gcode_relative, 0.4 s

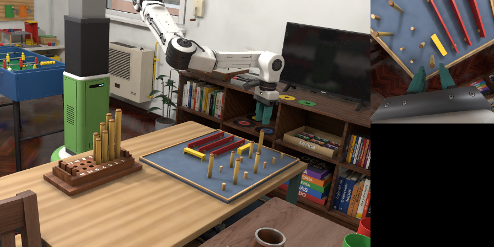R 864 141 159, 0 0 -100, -92 38 0, 35. Base. Camera 1621 -1225 658, -61 72 -33, 74 66 8

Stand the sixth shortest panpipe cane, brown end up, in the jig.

G91 G1 X0.9 Y1.7 Z-13.4
